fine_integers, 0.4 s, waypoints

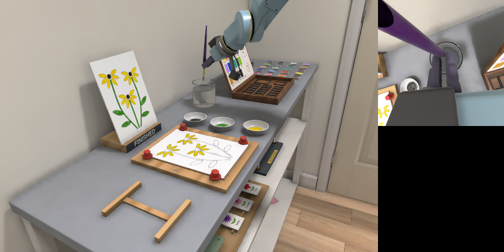R 720 -128 144, 76 -14 -63, -17 -98 1, 7. Camera 304 664 355, 48 -76 -44, -86 -51 -5
72025,-12845,14361,27527,-2340,13113,714

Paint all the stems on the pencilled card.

71016,-11205,16733,27949,-2201,12239,11
